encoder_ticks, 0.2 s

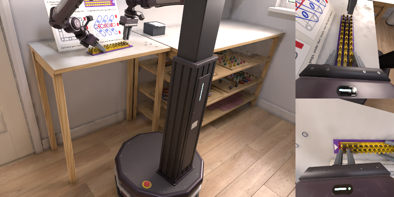R joints -4 2 -16 88 -20 -74 28, 425 -88 854, 12 11 -99, -14 99 9, 13. L joints 20 16 -19 44 -69 -13 153, 434 87 820, 0 -74 -68, -100 0 0, 50. Torso joints 923. Base. Camera -565 760 1216, 58 -63 -51, -71 -70 7
2000,2076,1866,3049,1825,1209,2365,13,2272,2231,1827,2548,1265,1900,3789,50,923,0,0,2048

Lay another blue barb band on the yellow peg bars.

1907,2094,2020,3111,1626,1369,2305,13,2271,2227,1818,2534,1284,1892,3778,50,922,0,0,2048
